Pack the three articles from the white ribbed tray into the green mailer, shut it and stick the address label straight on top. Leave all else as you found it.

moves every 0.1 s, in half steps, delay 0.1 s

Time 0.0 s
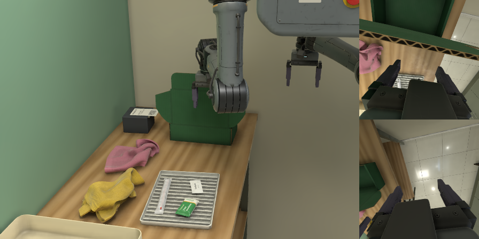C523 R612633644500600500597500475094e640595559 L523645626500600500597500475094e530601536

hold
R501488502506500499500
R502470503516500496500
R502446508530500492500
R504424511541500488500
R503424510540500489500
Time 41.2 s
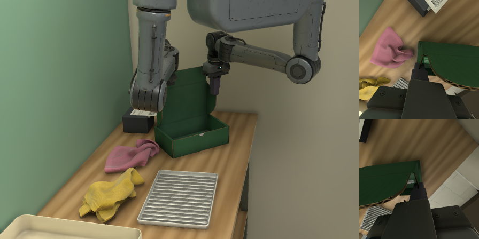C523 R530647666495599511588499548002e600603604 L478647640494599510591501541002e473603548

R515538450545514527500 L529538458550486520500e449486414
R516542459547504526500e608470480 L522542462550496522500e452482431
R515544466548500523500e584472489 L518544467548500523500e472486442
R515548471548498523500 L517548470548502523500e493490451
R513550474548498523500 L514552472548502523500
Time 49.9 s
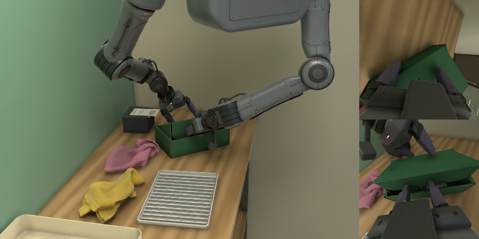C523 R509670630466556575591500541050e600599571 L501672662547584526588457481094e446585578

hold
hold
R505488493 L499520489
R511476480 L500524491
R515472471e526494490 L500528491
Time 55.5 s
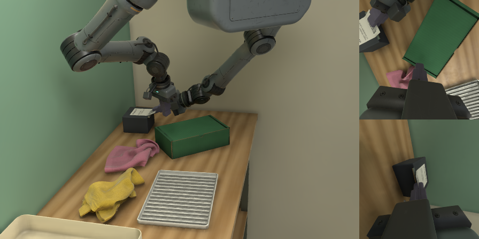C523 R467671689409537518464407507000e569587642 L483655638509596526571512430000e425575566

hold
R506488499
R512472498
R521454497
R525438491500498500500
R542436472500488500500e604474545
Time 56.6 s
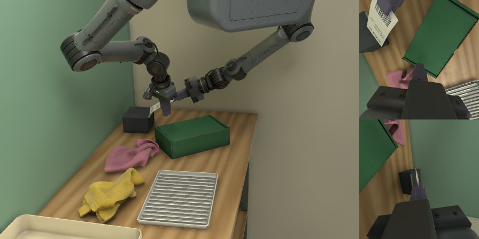C523 R488654674407537498463407499000e608579656 L483655638510596526571512430000e425574566

R591506416500458504500
R590504419498458504500
R574502435498466501500
R550502455499476503500
R525502475499486503500
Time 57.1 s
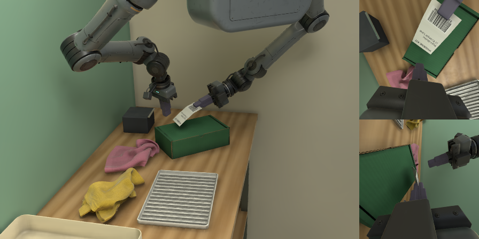C523 R512655654413535465468406487000e621571659 L483655638510596526571512430000e425574566

hold
R500500500
hold
R500502500 L503502501
R503516501 L517510506
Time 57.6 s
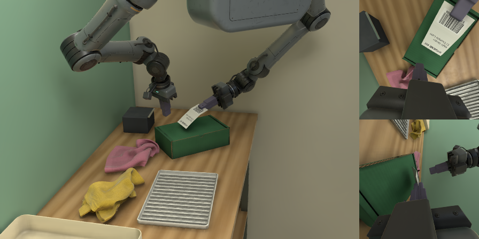C523 R515656651415534460469406485000e621570659 L483655638509596526571512430000e425574566

R507532501 L537520513
R512540500 L561530523
R512540500 L573538528500498500500
R511540503 L563532526
R508536502 L545524518
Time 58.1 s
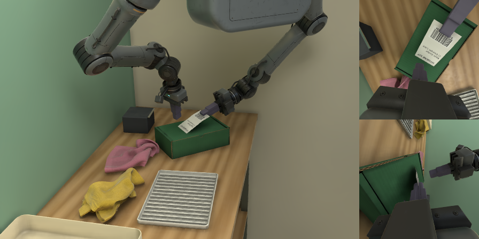C523 R517664651415534460470406485000e618574657 L495662643509596526571511431000e434580573

R504522500 L521522509
L505524502
R500500500 L500526500
L500526500
L500526500
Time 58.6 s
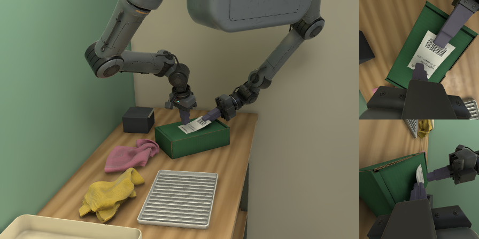C523 R518669651415534460470406485000e615577655 L501669645509596526572512431000e440583576

R500500500500498500512 L500522500
L500512500
hold
R500500500 L499506498
R503500501
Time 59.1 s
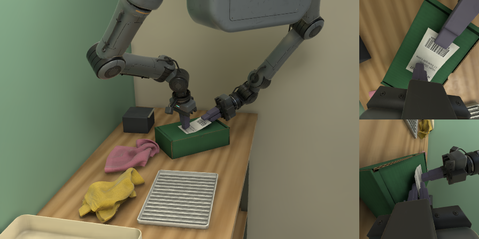C523 R518669651415534459470406485013e615577656 L501673645509596526572512431000e441584576

R513498506
R526496513
R534496515
R536494514500500500528 L503502501
R538488515 L516492507
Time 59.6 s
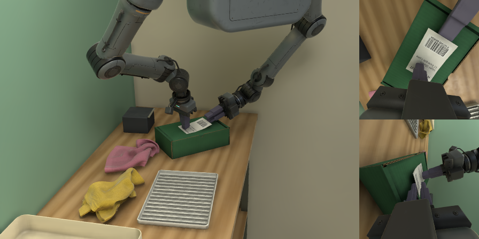C523 R523668653415534459470406485012e618575656 L501673645509596526572512431000e441584576

R543480519 L531482514
R560472528 L538490518e524502526
R572464533 L538504518e528502525
R562468529 L528506514
R543478519 L522500510
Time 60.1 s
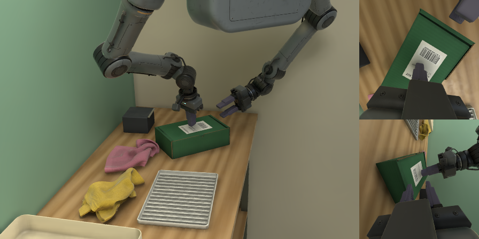C523 R537662660415534459469406485041e628568658 L508671649509596526572512431000e446584580

R518490508 L530496513
L546498520
R501500502 L538508518
L517518509
L503514501
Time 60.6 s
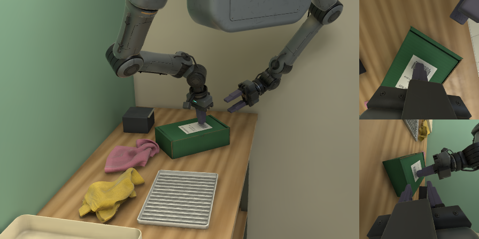C523 R543659663415534459470406485040e632564658 L518672653509596526572512431000e454586585

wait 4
R502500499
hold
hold
hold
L502484499502500499540
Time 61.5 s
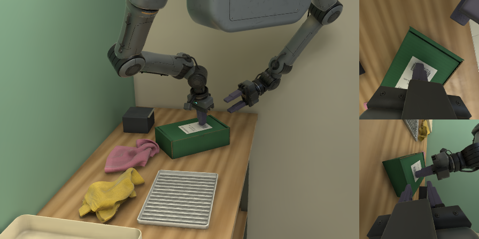C523 R543659663415534459470406485040e632565658 L518673653509596526571512431000e455586586

L501454497502500499540
R500498500 L498420492500500500540e481492499
L496402489500500500540
L495414491500500500531
L495440491
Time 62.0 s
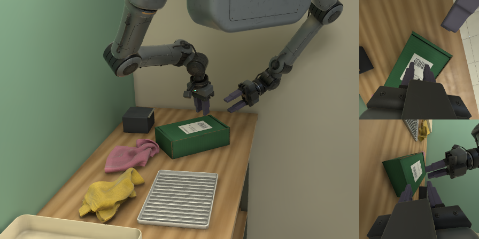C523 R543659663415534459470406485040e632564658 L518657652509596526571512431033e452585585

L498468497
hold
hold
hold
hold
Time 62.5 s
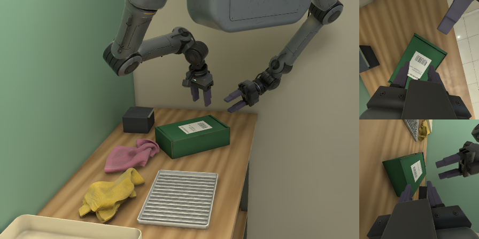C523 R543659663415534459470406485040e632564658 L517649651509596526572512431050e452584585

hold
hold
hold
hold
hold
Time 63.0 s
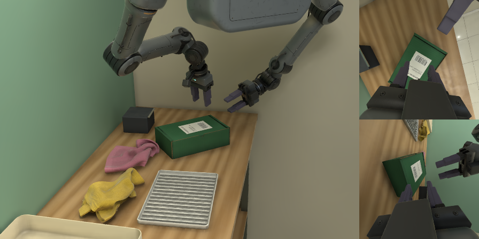C523 R543659663415534459470406485040e632564658 L517649651509596526571512431050e452584586

hold
hold
hold
hold
hold
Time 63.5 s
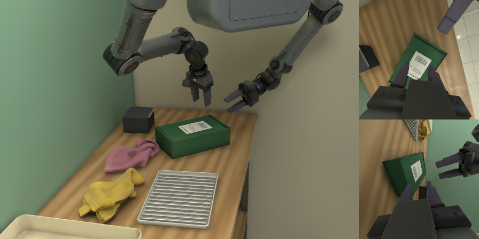C523 R543659663415534459470406485040e632564658 L517649651509596526571512431050e452584586

done
